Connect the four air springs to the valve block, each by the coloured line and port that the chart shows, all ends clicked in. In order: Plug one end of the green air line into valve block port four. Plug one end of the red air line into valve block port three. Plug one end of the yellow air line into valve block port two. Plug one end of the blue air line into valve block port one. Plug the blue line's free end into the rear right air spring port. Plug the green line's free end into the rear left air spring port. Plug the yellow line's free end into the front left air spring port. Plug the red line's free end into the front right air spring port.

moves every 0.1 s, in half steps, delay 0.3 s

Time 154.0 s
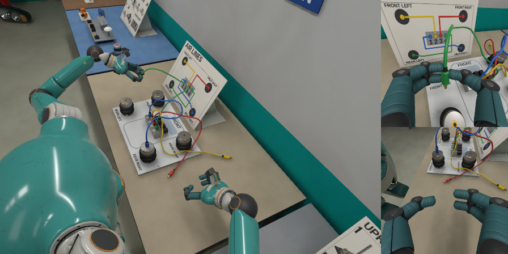C544 R516681365452557566581500559030t500476630i512523630m488523630e530654254 L452674506588547508512495401006t500514628i512491630m488490630e352681455

L458534470509516466500
L460534474510514467500
L465534476509514470500
L471534480507512475500
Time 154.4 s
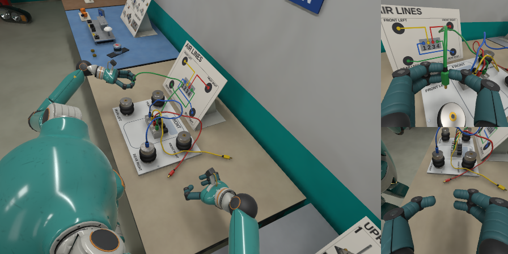C544 R516681365452557566581500559030t500476630i512523630m488523630e530654254 L443679499597523501501500400006t500514628i512491630m488490630e353699440

L478532485505508482500
L484526489504506489500
L493518494502504495500
L497510499
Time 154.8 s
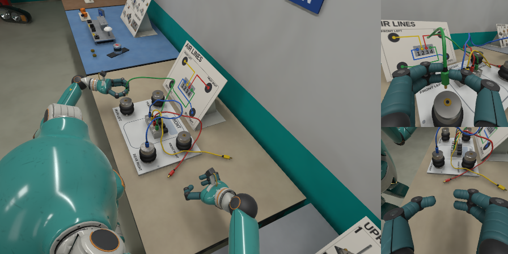C544 R516681365452557566581500559030t500476630i512523630m488523630e530654254 L437686494600504494494507400006t500514628i512491630m488490630e358710431

L500504500
L500502500
hold
hold
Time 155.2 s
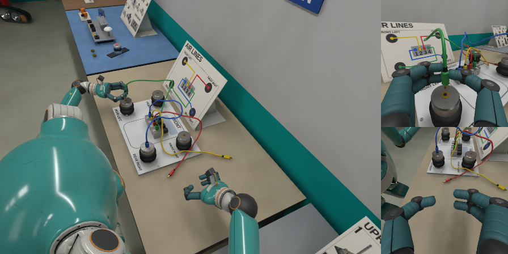C544 R516681365452557566581500559030t500476630i512523630m488523630e530654254 L436689494600502493492508401006t500514628i512491630m488490630e359712429

hold
L495504502
L491508504501500497500
L493510503
L498510501
L500510500
